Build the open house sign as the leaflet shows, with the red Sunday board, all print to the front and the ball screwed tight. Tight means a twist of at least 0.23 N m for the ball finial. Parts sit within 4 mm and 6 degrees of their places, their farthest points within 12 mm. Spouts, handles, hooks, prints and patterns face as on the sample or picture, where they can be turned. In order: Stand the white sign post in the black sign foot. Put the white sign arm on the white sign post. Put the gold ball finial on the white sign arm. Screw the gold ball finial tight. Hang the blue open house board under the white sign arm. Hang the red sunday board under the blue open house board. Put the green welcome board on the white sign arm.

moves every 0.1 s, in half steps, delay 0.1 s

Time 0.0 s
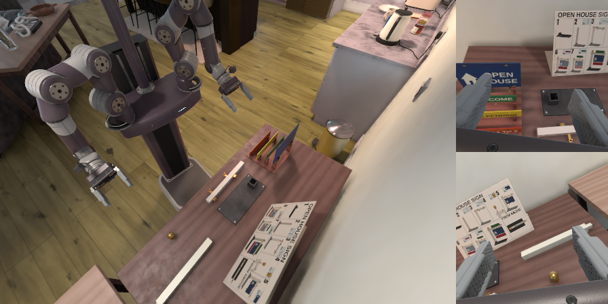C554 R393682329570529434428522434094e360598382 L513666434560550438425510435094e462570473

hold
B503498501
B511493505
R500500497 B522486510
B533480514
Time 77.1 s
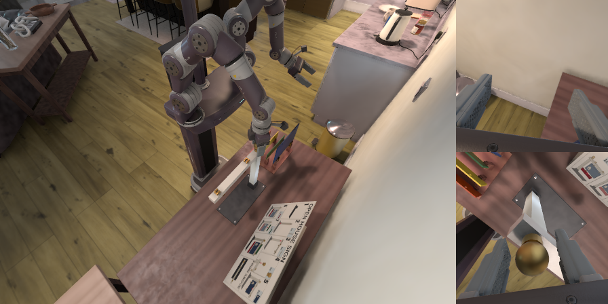C554 R527679380501600502534501406056e483572401 L604667482581550470461510409094e534573494

R498498501499384498500
R498498501499384498500
R499500498500384497500
R499500498500384497500
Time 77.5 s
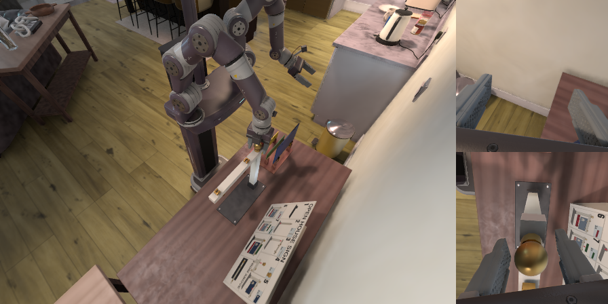C554 R527679380501600501594500467056e483572401 L604667482581550470461510409094e534573494

R497498500499384498500
R497498500499384498500
R498500501499386498500
R498500501499386498500
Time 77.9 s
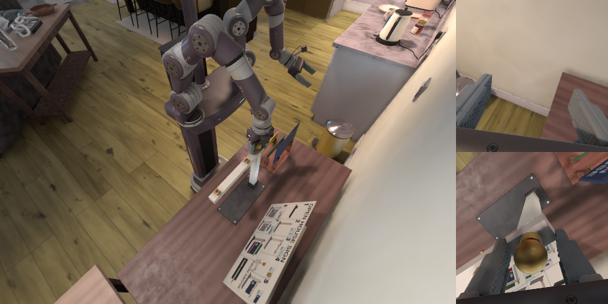C554 R527679380500600502585499553056e483572401 L604667482581550470461510409094e534573494

R497498500499384498500
R497498500500384497500
R497498500500384497500
R499498498499384498500
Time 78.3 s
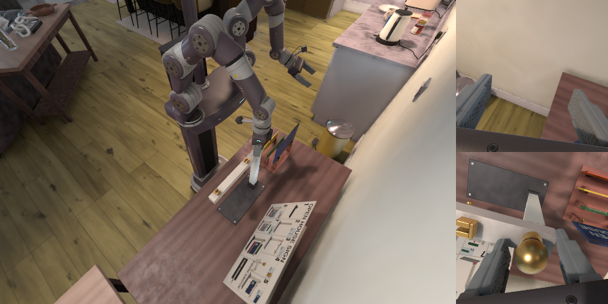C554 R527679380501600502512498599056e483572401 L604667482581550470461510409094e534573494

R500500500498384497500
R498500501498386497500
R497498500499386498500
R497498500499384498500
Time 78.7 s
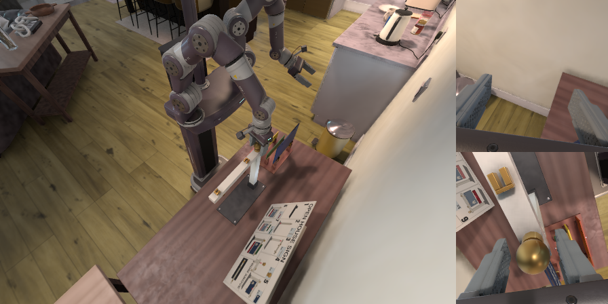C554 R527679380501600501431500572056e483572401 L604667482581550470461510409094e534573494

R498498501499384498500
R498498501499384498500
R499498498500384497500
R499500498500384497500
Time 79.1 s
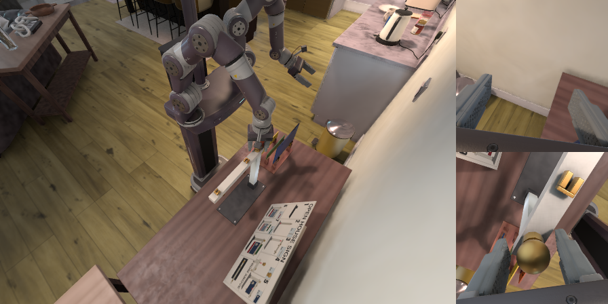C554 R527679380500600501400501491056e483572401 L604667482581550470461510409094e534573494

R498500501498392497500
R498498501499434498500
R497498500500478500500
hold
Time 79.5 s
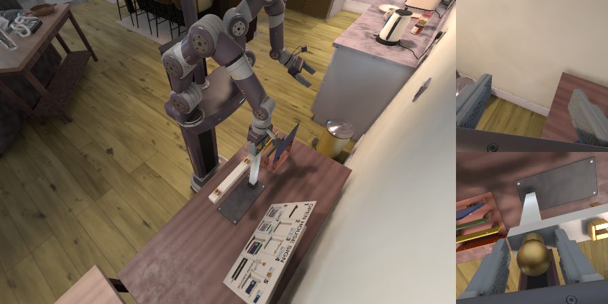C554 R527679380501600501432501427056e483572401 L604667482581550470461510409094e534573494

hold
R498498501500502500460
R498498501500502500460
R497500500502500499460
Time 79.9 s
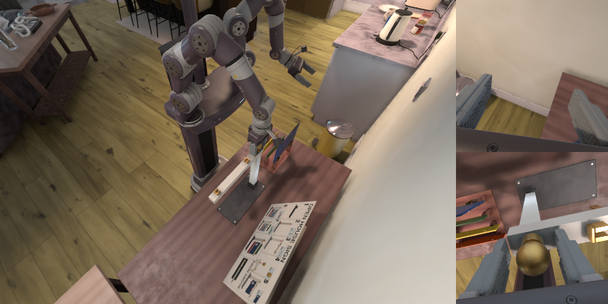C554 R527679380500600501433501426045e483572401 L604667482581550470461510409094e534573494

R497500500502500499490
R498500501500508500490
R501500502500546500490
R501500502500586500500
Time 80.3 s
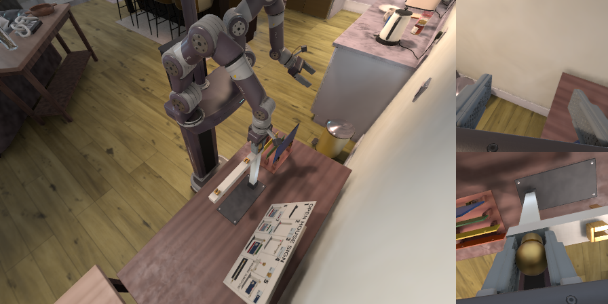C554 R527679380501600502431502428033e483572401 L604667482581550470461510409094e534573494

R501500502501604502500
R500500503501606502500
R500500503500610500500
R500500500500614500500
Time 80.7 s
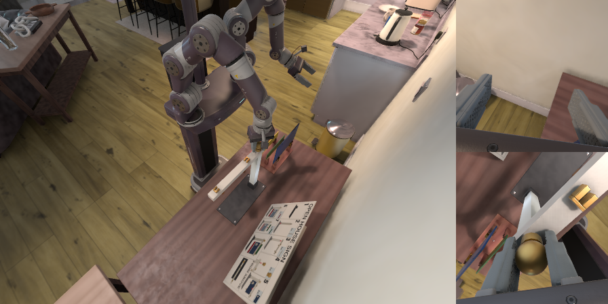C554 R527679381500600501401500488034e483572401 L604667482581550470461510409094e534573494

R500500500502614499500
R500500500501614502500
R497500500501614502500
R497500500501612502500
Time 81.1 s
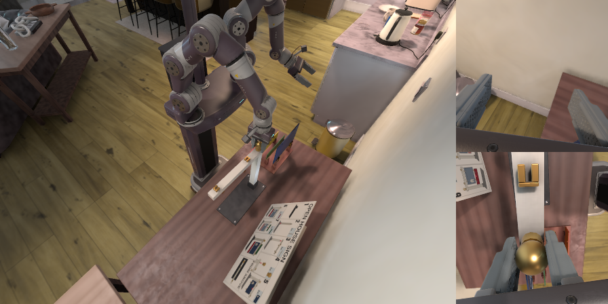C554 R528679381500600501423500564034e484572402 L604667482581550470461510409094e534573494

R497500500501614502500
R498498501501614502500
R500498500501612502500
R499500498501606502500
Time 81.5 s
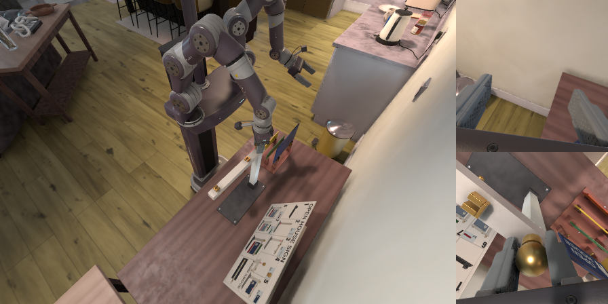C554 R527679381501600501494499600034e484572402 L604667482581550470461510409094e534573494

R499500498501570502500
hold
hold
hold
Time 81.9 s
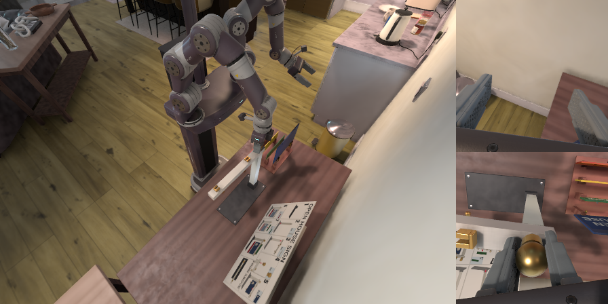C554 R527679382500600502540499591033e484572401 L604667482581550470461510409094e534573494

R499500498499506498527
hold
R499498498500506500500
hold
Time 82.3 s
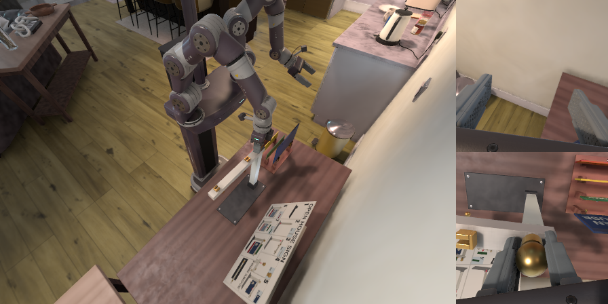C554 R527679382500600501541499591033e484572402 L604667482581550470461510409094e534573494

hold
hold
R497500500
hold
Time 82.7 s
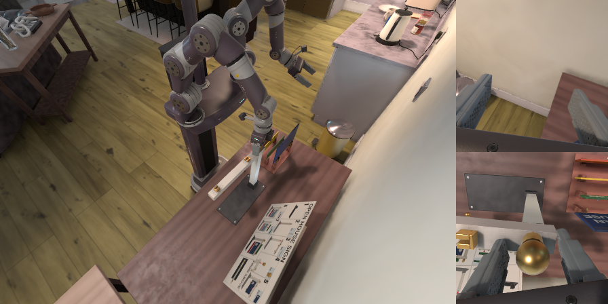C554 R528679381500600501543499590060e484572401 L604667482581550470461510409094e534573494

hold
hold
R500452497e500502500 L484508460511530505460e520494503
R504406488498498497500e450474523 L468520420520562508460
R513406459491496487500e450478516 L457532411522574511460
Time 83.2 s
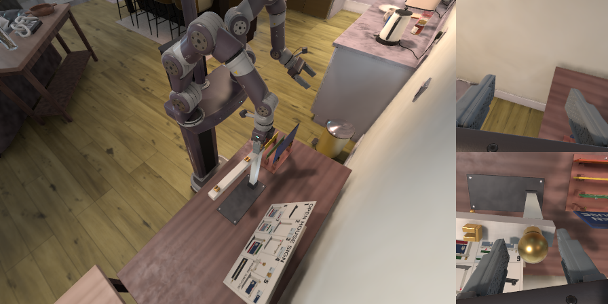C554 R528672380500600501543499590060e482571402 L602668476575554461446513417071e535572494

R523428428485494482500e471488501 L450540415522574511474
R532442407481494479500e486492490 L443552423522574511500
R536450399478494479500e494496485 L438566429522574511500
R534450395475492478500 L437568432522574511500
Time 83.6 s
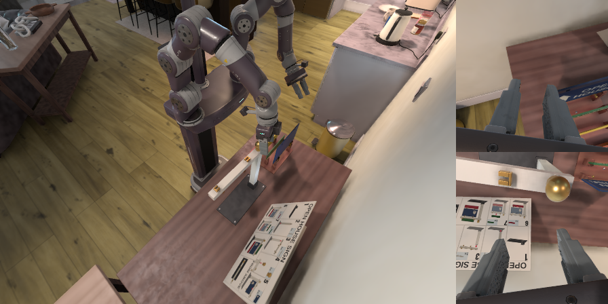C554 R534657364515598490540503592060e475567403 L591678458541568439410519461030e544573493

R527446396473492480500 L437564432522576511500
R515444396472494481500 L445552426522574511500
R508440397471494484500 L456536421522574511500
R499438395470494485500 L464524415522574511500
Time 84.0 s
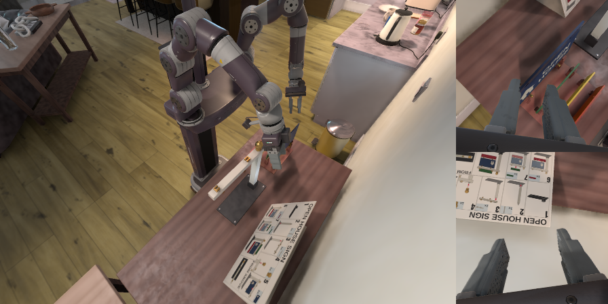C554 R539645342530592473536516592060e473567399 L579691442499580440402513518030e557579484

R492440395468496489500 L473522416521570509500
R481446396467498491500 L481536435517554507500
R470456394467498494500 L487546458511536505500
R456470396467498499500 L492532481504518502500
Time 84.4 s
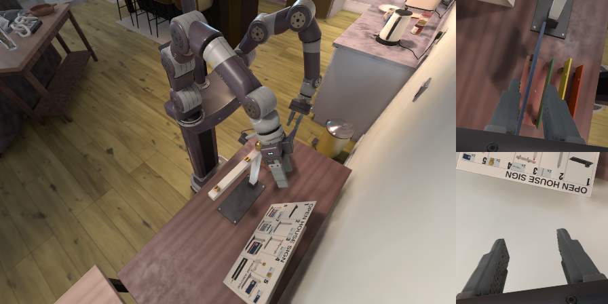C554 R537633318538581454534533588060e472567396 L574699427470587460421500561030e564584465

R446484399468498503500
R436496403467500506500
R430504407469502507500 L498498501
R427508410468502510500
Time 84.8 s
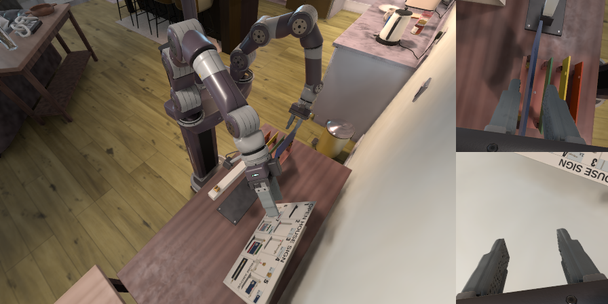C554 R526631296536569438532554578060e470569389 L574701425468587463424500565030e566588461

R422510410469502512500
R416510415472504515500
R409508422472506515500
R403508429473506517500
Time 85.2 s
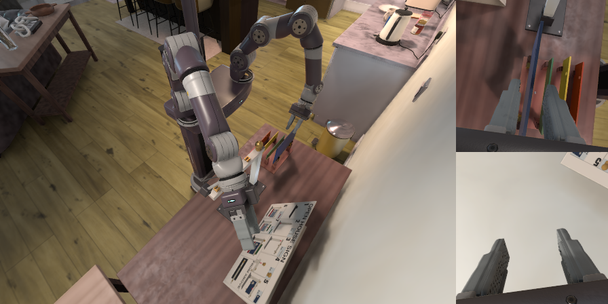C554 R509634277529557423527572564060e468573381 L574701425468587462424499565030e566589461

R398506435474506518500
R394504443473508521500
R392506447473508521500
R392508451475506520500
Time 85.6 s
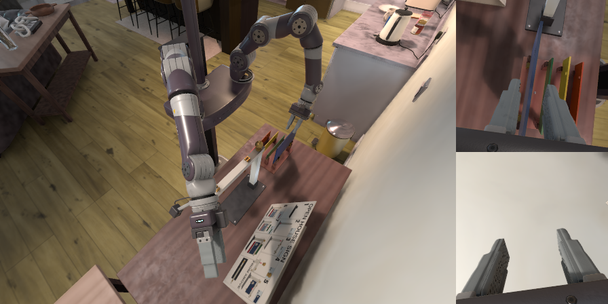C554 R488636263518544412518586547060e462587378 L574701425468587462424500565030e566588461

R397514458476502522500
R426536479480480517500
R463562504485456510500e457506467 Le498500501
R511576534497440502500
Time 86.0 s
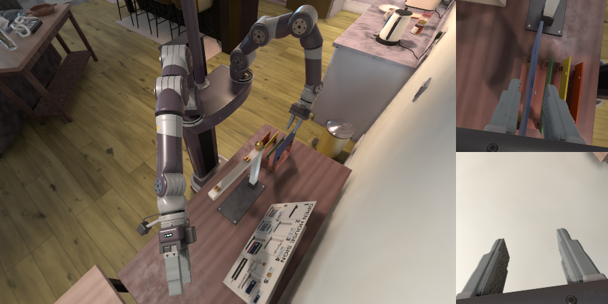C554 R470642255522532408502594534060e455598374 L574701425468587462424500565030e566589461

R550580560511430495500
R556580580523430494500
R547580594531434495500
R524574603539442500500
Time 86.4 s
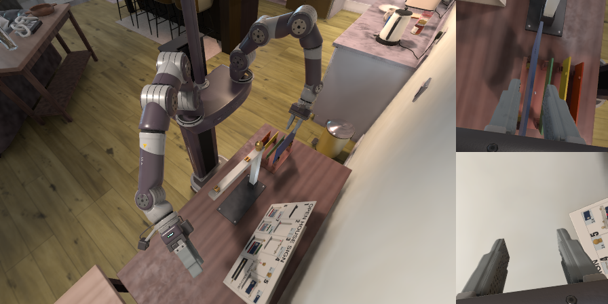C554 R479660269564539434486591540060e448600366 L574701425468587462424500565030e566589461

R498568609544450503500
R478560611547460508500
R466554612551466513500e480508492
R462550613552468515500e483512493
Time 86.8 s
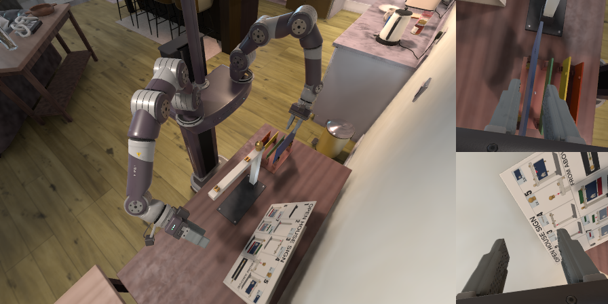C554 R477675292578557475466573560060e442600361 L574701425468587462424500565030e566589462

R460550614552470515500e484512484 Le498500501
R458548610549470514500
R458546610549470514500
R458544610552470515500
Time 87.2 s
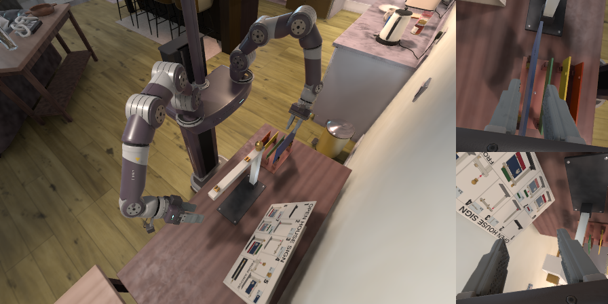C554 R468686316572567515445543572060e438603359 L574701425468587462424499565030e566589462

R456544612552470515500
R455542610550468516500
R458536600546470514500
R474522564529482509500
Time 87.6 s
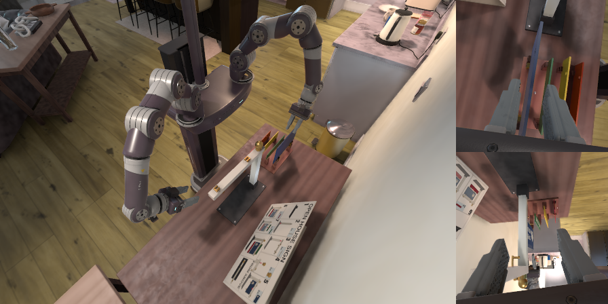C554 R458695339557561555427508567060e436610355 L574701425468587462424500565030e566589462

R492506523
R500498507503498500500
R501498504
hold
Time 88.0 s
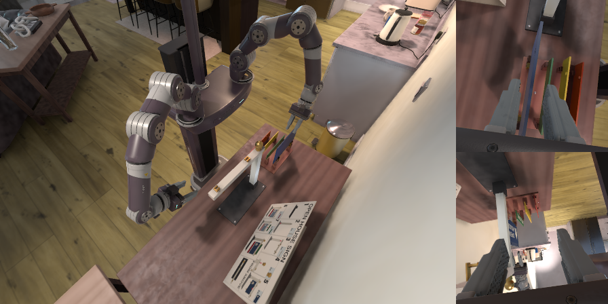C554 R456697344553557563423501564060e436614353 L574701425468587462424500565030e566589462

hold
hold
R501498504 L501498504
L499496506
R501498504
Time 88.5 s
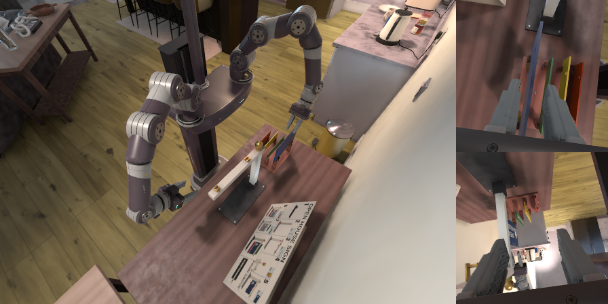C554 R456697344553557563423501564060e436614353 L574701425468587462424500565030e566589462

hold
hold
L501530504
L502560506501500502500
L502566506
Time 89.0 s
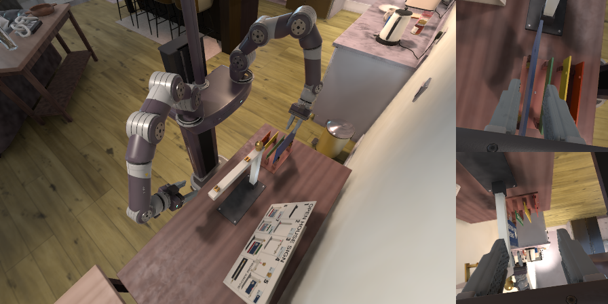C554 R456697345553557563423501564060e436614353 L573704425468587463424500565030e567591461

R502498503 L501558504
L500546503
L500532503
L498518504
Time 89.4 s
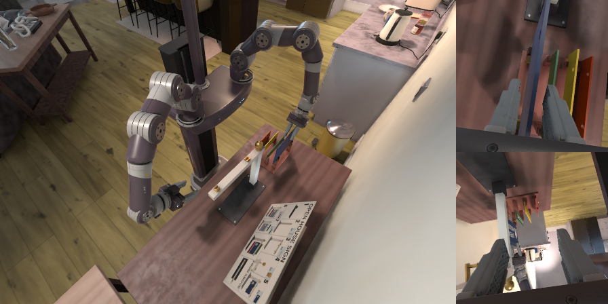C554 R456697345553557563423501564060e436614353 L574717426467587463424498565030e573602459

hold
hold
hold
L501498502500500500470
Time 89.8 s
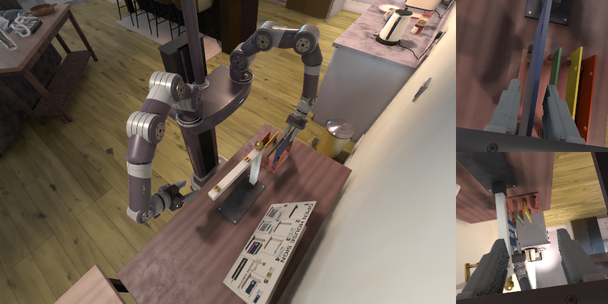C554 R456697345553557563423501564060e436614353 L574719426467587463424499565030e573604458

hold
L500498503
hold
L500488503
L500470503
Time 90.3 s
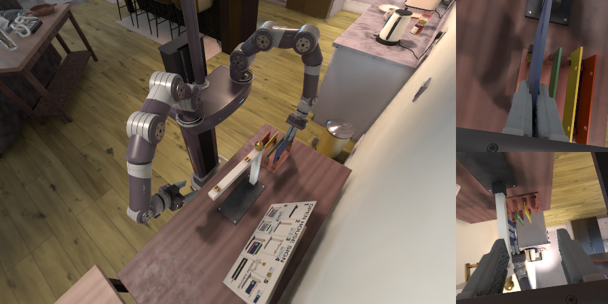C554 R456697345553557563423501564060e436614353 L574719426467587463424498565009e573604458

L496448505
L491428511
L477418523
L462420539498500501500
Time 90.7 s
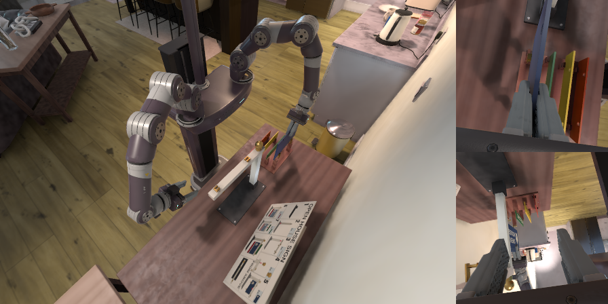C554 R456697345553557563423501564060e436614353 L573709427468587463423499564009e569594461

L462442539
R500498503 L479474522
hold
hold
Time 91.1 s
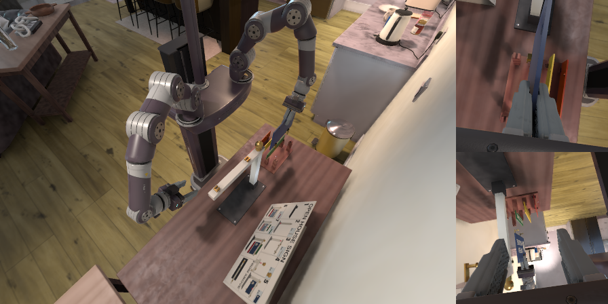C554 R456697345553557563423501564060e436614353 L566697433468587462423499564009e561583467

hold
hold
hold
hold
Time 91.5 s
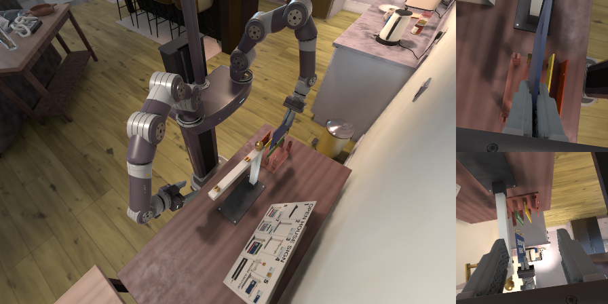C554 R456697344553557563423501564060e436614353 L567697433467587463423499564009e561583467

L500498503
hold
hold
hold
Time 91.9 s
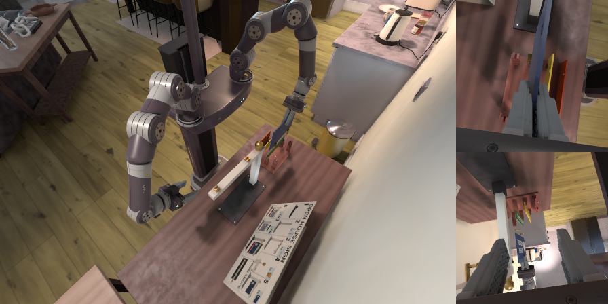C554 R456697345553557563423501564060e436614353 L567697433467587463423499564009e561583467

B500499500
B496492500
B490480500
B484468501
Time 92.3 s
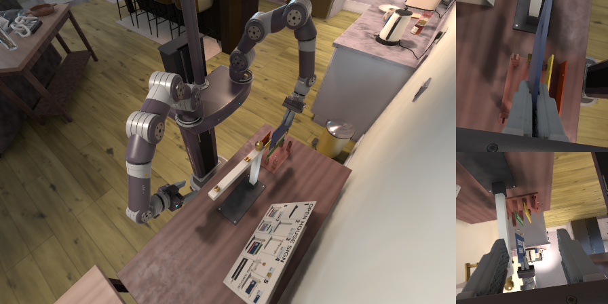C554 R455697344552557563423500564060e435614352 L565697432467586462423499564009e560583466

B480458501
B477451501
B476450501
B478454501
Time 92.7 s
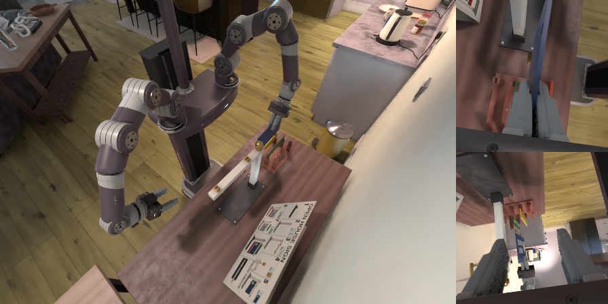C554 R434697335553557563423501564060e417614344 L544697423467587462423499564009e542583459

B482462501
B487474501
B493487500
hold
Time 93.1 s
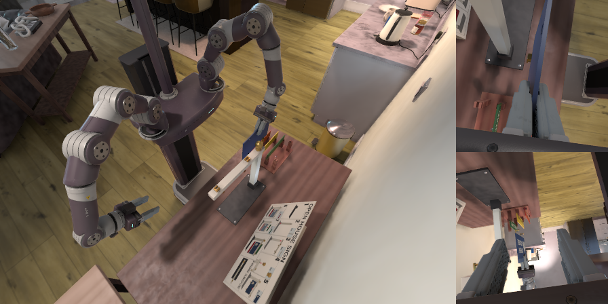C554 R419698327553557563423501563060e401613337 L529696416468587462423499564009e525583451

hold
hold
hold
hold
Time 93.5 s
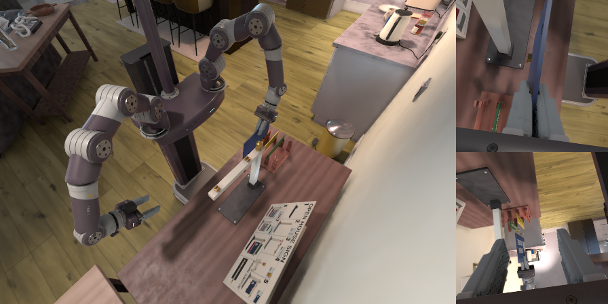C554 R420697328552557563423501563060e400613336 L530697417467587462423499564009e524583451

hold
hold
hold
hold
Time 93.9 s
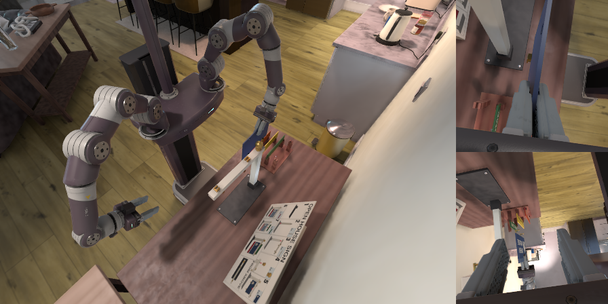C554 R419697328553557563423501564060e399614336 L529697417467587462423499564009e524583451

R534498525500500500472 L467498477
R569498547 L433498449
R581496553 L424496441
R581496553 L426496442
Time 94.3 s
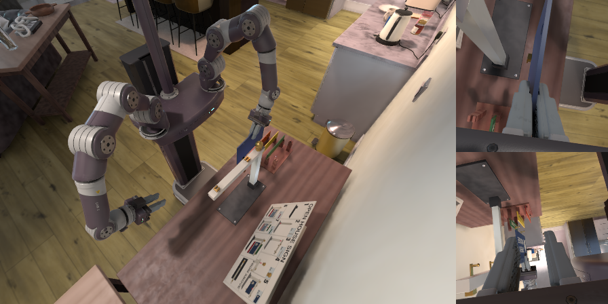C554 R429697334552557563423501563032e404610338 L520697409468587463423499564009e520582446

R582496555 L424496443
R582496555 L424496443499502498500
R582496555 L424496443
R581496553 L429496447
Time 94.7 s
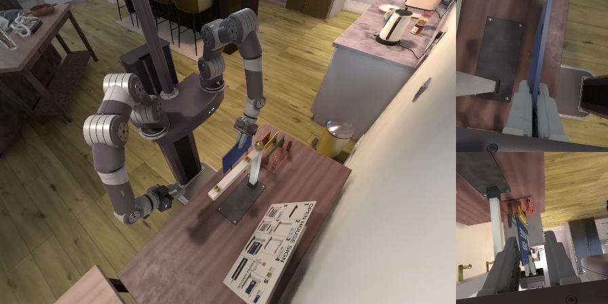C554 R448697346552557563423500563032e415605342 L504697396469588464424499565009e509581437

R581498553 L455496470
R582498555500502500500 L484496491
R585496555
R577496551
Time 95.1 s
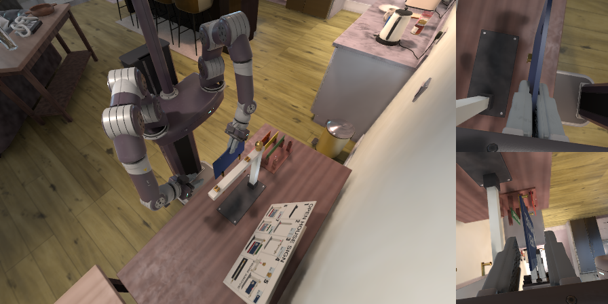C554 R466697357552557563423500563032e427602347 L496697390468587463424500565009e502581432

R545496532
R514496512
hold
hold
